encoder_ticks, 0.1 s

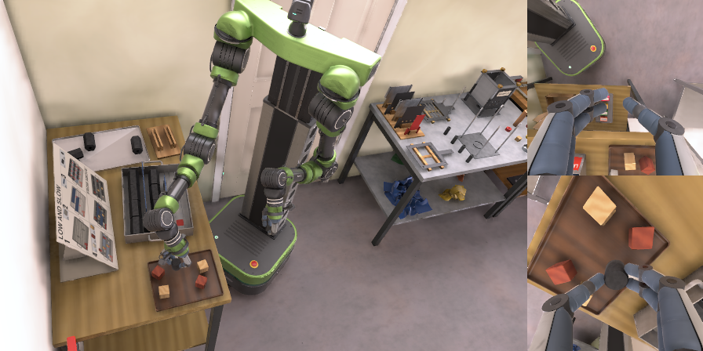R joints -18 43 52 39 -87 101, 671 39 82, 0 -1 -100, 13 -99 1, 26, tips 0 -22 145, 12 21 147, -12 22 146. L joints -14 -21 140 -36 -97 -128, 340 223 111, 0 0 -100, 64 77 0, 21, tips 0 20 146, 12 -18 146, -12 -19 147. Torso joints 663. Base. Camera 1219 543 1484, -60 -27 -76, -56 81 16
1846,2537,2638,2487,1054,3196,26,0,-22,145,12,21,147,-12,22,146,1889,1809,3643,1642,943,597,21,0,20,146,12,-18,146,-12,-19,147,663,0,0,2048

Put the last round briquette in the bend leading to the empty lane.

1846,2417,2929,2429,951,3362,12,0,-13,142,12,12,145,-12,13,144,1888,1808,3643,1642,943,598,21,0,20,146,12,-19,146,-12,-19,147,663,0,0,2048
